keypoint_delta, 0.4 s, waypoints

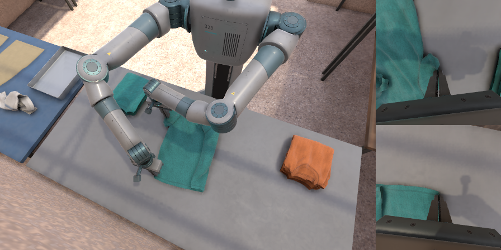R -219 964 173, 4 99 -12, -94 8 32, 4. L -174 964 492, 7 100 1, -94 7 32, 5. Base. Camera 979, -5 91 40, 100 6 0

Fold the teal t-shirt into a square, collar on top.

R505501499503500498494501500 L503503498498500502506499499 B500500500
